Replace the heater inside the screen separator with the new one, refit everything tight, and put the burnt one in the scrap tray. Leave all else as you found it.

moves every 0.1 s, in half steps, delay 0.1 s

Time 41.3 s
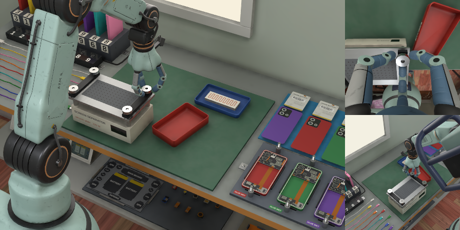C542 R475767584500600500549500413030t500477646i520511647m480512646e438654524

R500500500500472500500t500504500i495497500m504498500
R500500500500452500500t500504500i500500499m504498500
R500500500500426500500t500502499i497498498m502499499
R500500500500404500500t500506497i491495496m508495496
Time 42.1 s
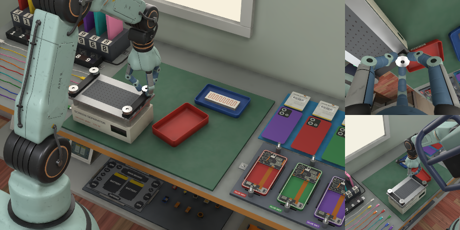C542 R475767584500600500600500503023t500481646i516510646m482510646e438654524

R502498499500390500500
R500498500500392500500i485493493
R501500502499392498500
R503498501499392498500
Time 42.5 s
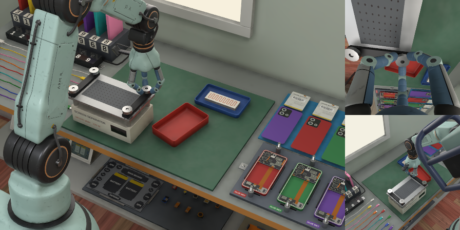C542 R475767584500600500566500575023t500481646i516509646m482510646e438654524

R501498502499390498500
R501500502500390500500
R501500502500392500500
R501498502499394498500
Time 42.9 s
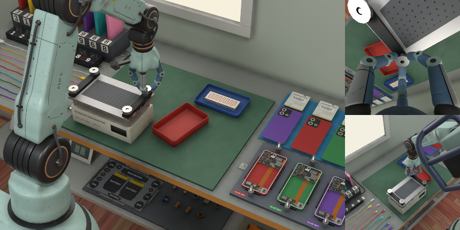C542 R475767583499600500488500599023t500480646i516509646m482509646e438654524

R501498502499392498500
R502500504500390500500
R502500504500392500500
R499498503499392498500
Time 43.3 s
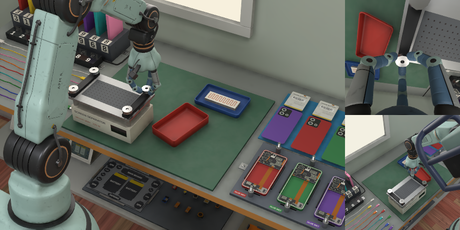C542 R475767583499600500420500560023t500480646i517509646m483510646e438654524

R499498503499392498500
R499498503500390500500
R499496503500392500500
R498496501500396500500t500512495i483494492m515491492
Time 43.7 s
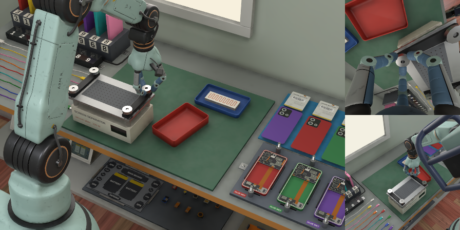C542 R475767584500600500402500481023t500481646i517508646m483510646e438654524

R498496501500412500500
R498496501500430500500
R499498503502460499500
hold
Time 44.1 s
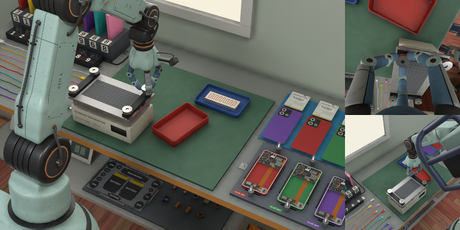C542 R475766584500600500430500428023t500481646i517509646m483510646e438654524

hold
R498484501t500510496i484495493m514491493
R500470504500504500500t500509496i486496494m512492494
R503468519500518500500t500508497i488497495m511492495
